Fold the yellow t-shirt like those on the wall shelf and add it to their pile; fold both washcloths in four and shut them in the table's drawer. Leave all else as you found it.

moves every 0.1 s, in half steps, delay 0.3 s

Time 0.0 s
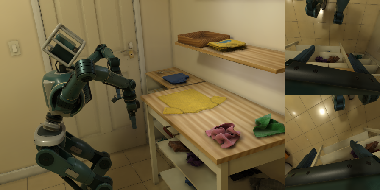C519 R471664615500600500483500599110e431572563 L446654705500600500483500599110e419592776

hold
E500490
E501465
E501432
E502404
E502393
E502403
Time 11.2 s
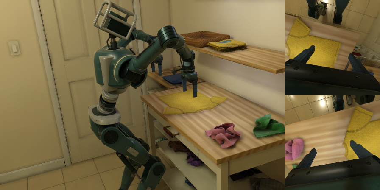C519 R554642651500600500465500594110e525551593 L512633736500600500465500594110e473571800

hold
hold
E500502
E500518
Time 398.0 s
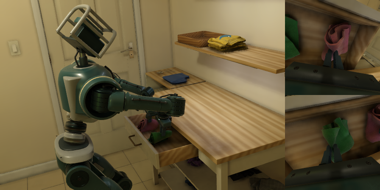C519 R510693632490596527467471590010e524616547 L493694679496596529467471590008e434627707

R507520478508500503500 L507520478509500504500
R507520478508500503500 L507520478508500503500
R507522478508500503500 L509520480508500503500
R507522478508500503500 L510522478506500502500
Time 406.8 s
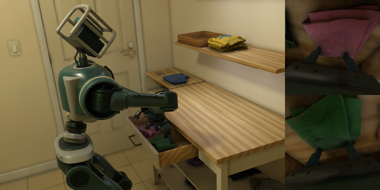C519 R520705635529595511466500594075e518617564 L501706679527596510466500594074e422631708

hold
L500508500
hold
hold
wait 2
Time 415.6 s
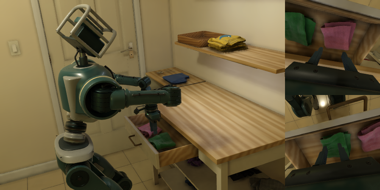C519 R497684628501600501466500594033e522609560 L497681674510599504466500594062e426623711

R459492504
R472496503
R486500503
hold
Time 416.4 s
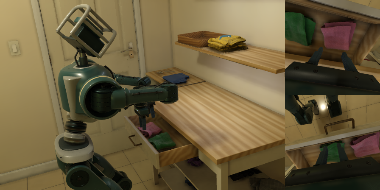C519 R484679630500600500466500594030e519608566 L497681674510599504466500594062e426623711

R489500502 L493488503
R478500504 L489478505
R468502508 L486468510499500502503
R460504509501502498500e486498527 L480460515
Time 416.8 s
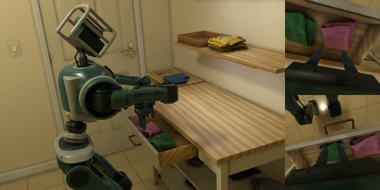C519 R483679630500600500466500594030e519608566 L496680674510599504466500594062e426623711

R456506509 L473458518501500503500
R457508507 L471462521499500504500
R461508505 L472466524498500503504
R463512501 L471472529
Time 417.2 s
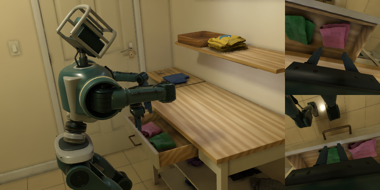C519 R475680632500600500466500594030e517609570 L493673677510599503466500594065e423620713

R463514501 L468474534499498502503
R465522498 L465478537499500504500
R466530496 L466480540499500504503
R471538497 L466482542
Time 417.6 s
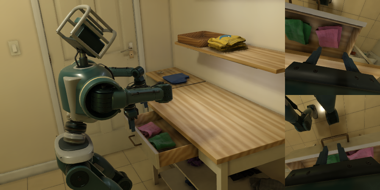C519 R467682633500600500466500594030e513611576 L486666682508600502466500594071e416615715

R477542499 L466484542499500502500
R487542498 L466486542
R496540499 L468488544501500503504
R500542500 L470488545
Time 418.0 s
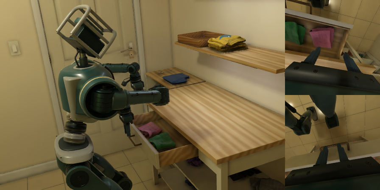C519 R460689632500600500466500594030e510615579 L479661691506600502466500594075e406609716

R500544500 L471490543499500502500
R502540501 L473494540
R502532501e491532489 L478496533499500502500
R504522501e493530488 L484498523
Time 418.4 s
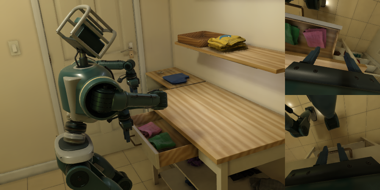C519 R459699632500600500466500594030e507621579 L472659701504600502466500594079e396603716

R503514499 L491498513
R502506501 L497500508
hold
hold
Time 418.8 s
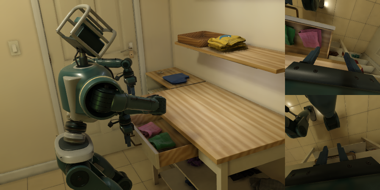C519 R459705632500600500467500594030e505627578 L467658707504600501466500594079e391598715

hold
R502500501
R508500503500498500500
R515500506501498498500
R523500508
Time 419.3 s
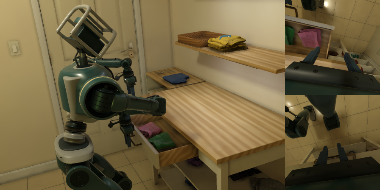C519 R459705632500600500467500594030e505627578 L467658708504600501466500594079e390598715

R533500512503500492500
R546502517505500486500
R554502520507500483500
R559502520508500481500
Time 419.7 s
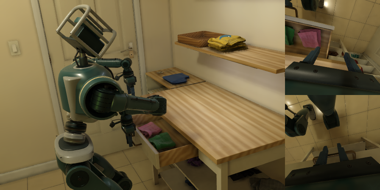C519 R462706633501600500466500594031e506627577 L467658708504600501466500594079e390598715

R559502520506500480500 L500500500
R559502520506500480500
R559502520506498480500e501506496
R559504520507498478500
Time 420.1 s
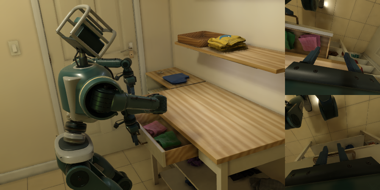C519 R472706637512599505466500594031e506625578 L467658708504600501466500594079e390598715

R557504519509500480500
R557502519509500480500
R559502520507500478500e498504499
R559502520507500478500e496514495
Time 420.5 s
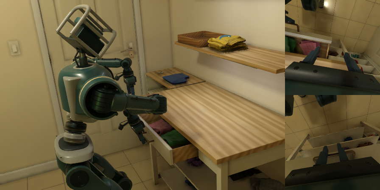C519 R482706641526596510466500594031e506626578 L467658708504600501466500594079e390598715

R557502519507498478500e496514495
R559500520508498477500e496514495
R557500519508500477500e494518494
R557500519507500478500
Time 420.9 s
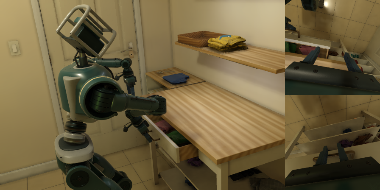C519 R492707645539591515466500594031e505627578 L467657708504600501466500594079e390598715

R558498518507500478500
R558498518507500478500e494510498
R555498518506500480500e492518494
R552498516507500483500
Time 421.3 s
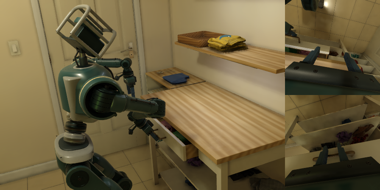C519 R502707648552583519466500594031e504630577 L467658708504600501466500594079e390598715

R546498514506498485500
R538496511503498488500
R529496507503500492500
R523496506502500494500e497506498
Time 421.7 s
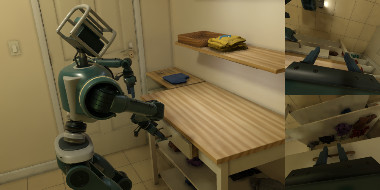C519 R511707652563575523466499594030e502633577 L467658708504600501466500594079e390598715

Re498508496
hold
hold
hold
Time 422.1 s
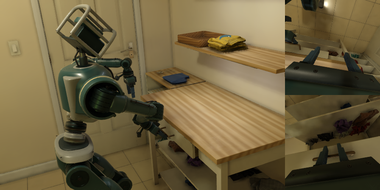C519 R515707653566571524466500594030e501634577 L467657708504600501466500594079e390598715

hold
R513498502
R515496503
R519496503499500497500
R521496505
R521496505
R521496505
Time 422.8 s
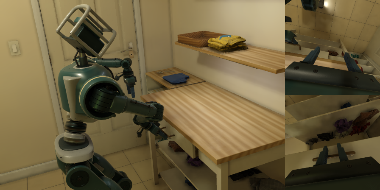C519 R515707653566571524466499594030e501635577 L467658708504600501466500594079e390598715

R524496504501500496500
R524494504
R522494503
R524494504
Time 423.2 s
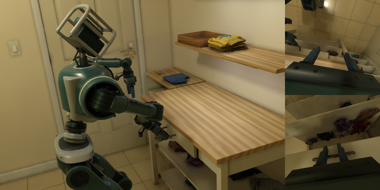C519 R518707654566571524466500594030e501635577 L467658708504600501466500594079e390598715

R524494504
R524494504
R524494504
R524494504501500496500
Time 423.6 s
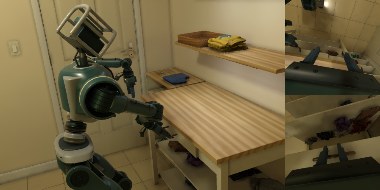C519 R520707655566571525466500594030e501635577 L467658708504600501466500594079e390598715

R522494503
R523494501
R525494502
R500500500500500500500
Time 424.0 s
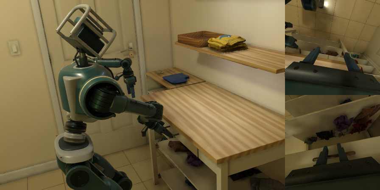C519 R522707656567570525466500594030e501634577 L467658708504600501466500594079e390598715

hold
hold
hold
hold
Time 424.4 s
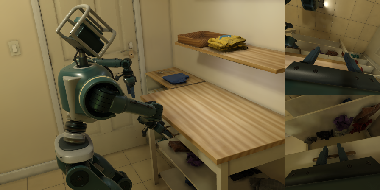C519 R523707656567570525466499594030e500635577 L467658708504600501466500594079e390598715

hold
R497500498
R489500495499500502505
R480498491498500503500
R472496488497500505509
R464492483497500508500e511496491
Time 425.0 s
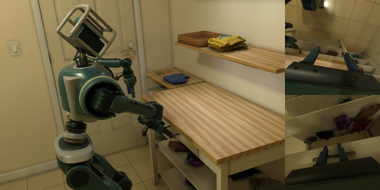C519 R523707656567570525466499594030e501635577 L467658708503600501466500594079e390598715

R458490476496500509506e515492488
R456484468494500515500e522488481
R458476459491500520506
R462466453492500523500
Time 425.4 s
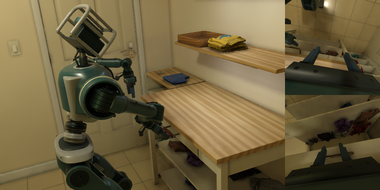C519 R517706653564573524466500594041e502635575 L467658708504600501466500594079e390598715

R467460449492502523505
R474458446490502522500
R479456445490500522504e535476459
R485456447493500522500e534474458
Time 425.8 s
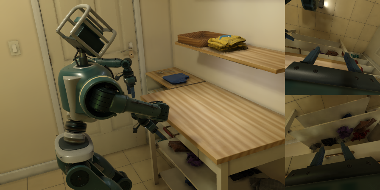C519 R507701645553582520465500594053e508632569 L467658708504600501466500594079e390598715

R490458450493500517503
R496458449493500514500
R499456448495502514503
R500454447495502514500
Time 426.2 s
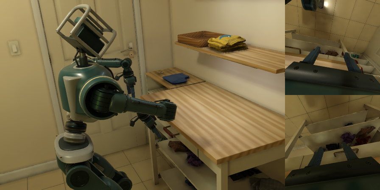C519 R502691633539591515465500594062e516627560 L467658708503600501466500594079e390598715

R503454446494500513503
R504454447494500513500e521468451
R505456446494500513503
R508458445494500515500
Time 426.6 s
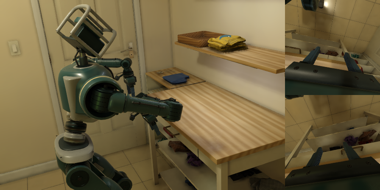C519 R502681621529595511466499594068e521623550 L467658708504600501466500594079e390598715

R510460442494502515500
R512462443494502513500
R514464444495500511504
R515468442496500509500
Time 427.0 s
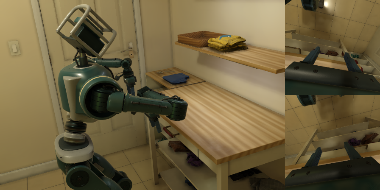C519 R503672609519598507465500594074e525617538 L467658708504600501466500594079e390598715

R516472441496500509500
R515476445496500509500
R516478451497500508500
R514484461497500505500
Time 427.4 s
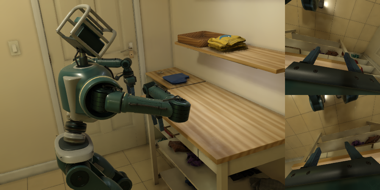C519 R506664597511599504466500594078e526612524 L467658708504600501466500594079e390598715

R510488468497500505503
R507492478
R505496486
hold
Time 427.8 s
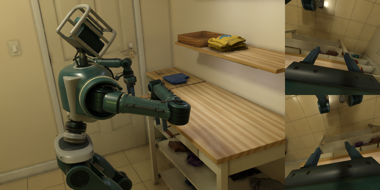C519 R509659586505600502466500594078e524609512 L467658708504600501466500594079e390598715

hold
hold
hold
hold
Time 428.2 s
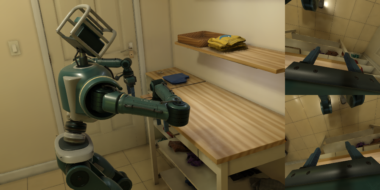C519 R510658582504600501466500594081e523608508 L467658708504600501466500594079e390598715

E501491
E501468
E500441
E500426
E500432
E500456
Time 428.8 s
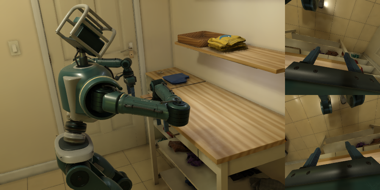C519 R510658582504600501466500594081e523608508 L467658708504600501466500594079e390598715

hold
hold
hold
hold
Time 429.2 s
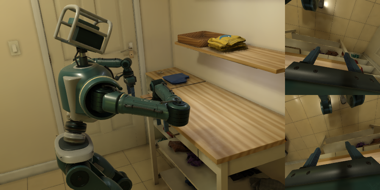C519 R510658582504600501466500594081e523608508 L467658708504600501466500594079e390598715

hold
hold
hold
hold
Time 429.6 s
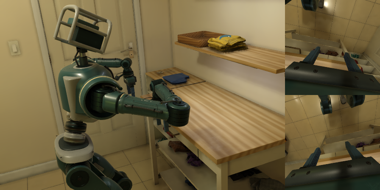C519 R510658582504600501466500594081e523608508 L467658708504600501466500594079e390598715

hold
hold
hold
hold
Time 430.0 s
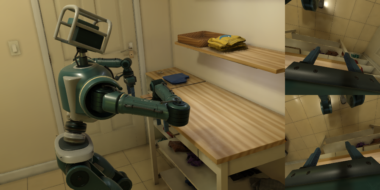C519 R510658582504600501466500594081e523608508 L467658708504600501466500594079e390598715

done
